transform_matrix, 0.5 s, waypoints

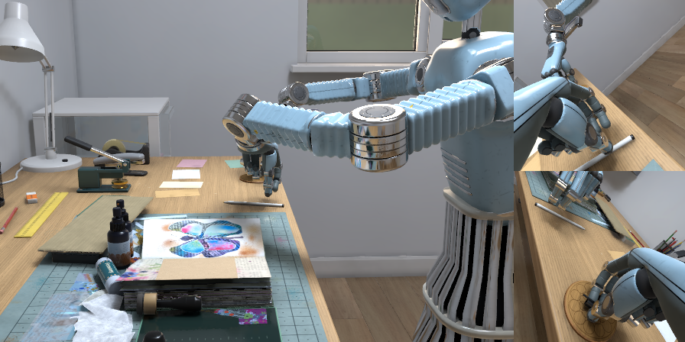R 542 -266 21, 0 0 -100, 71 71 0, 5, tips 17 75 126, 25 96 127, 7 97 127, -9 64 58, -22 62 51. L 534 -16 46, -5 1 -100, 22 98 0, 19, tips 16 -72 127, 26 -107 127, 7 -108 127, -9 -63 69, -21 -61 61. Camera 635 1281 406, -5 -97 -24, -100 5 0
right matrix: -0.706 0.708 0.000 0.542 0.708 0.706 0.003 -0.266 0.002 0.002 -1.000 0.021; gripper: 0.005; thumb: 0.017 0.075 0.126; index: 0.025 0.096 0.127; middle: 0.007 0.097 0.127; ring: -0.009 0.064 0.058; little: -0.022 0.062 0.051
left matrix: -0.974 0.220 -0.047 0.534 0.220 0.975 0.011 -0.016 0.048 0.000 -0.999 0.046; gripper: 0.019; thumb: 0.016 -0.072 0.127; index: 0.026 -0.107 0.127; middle: 0.007 -0.108 0.127; ring: -0.009 -0.063 0.069; little: -0.021 -0.061 0.061

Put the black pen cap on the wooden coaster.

right matrix: -0.706 0.708 0.000 0.541 0.708 0.706 0.003 -0.267 0.002 0.002 -1.000 0.020; gripper: 0.000; thumb: 0.017 0.076 0.126; index: 0.025 0.096 0.126; middle: 0.007 0.096 0.126; ring: -0.010 0.064 0.058; little: -0.021 0.062 0.051
left matrix: -0.975 0.221 -0.038 0.535 0.221 0.975 0.007 -0.012 0.038 -0.002 -0.999 0.052; gripper: 0.021; thumb: 0.016 -0.071 0.127; ring: -0.009 -0.063 0.071; little: -0.020 -0.061 0.063
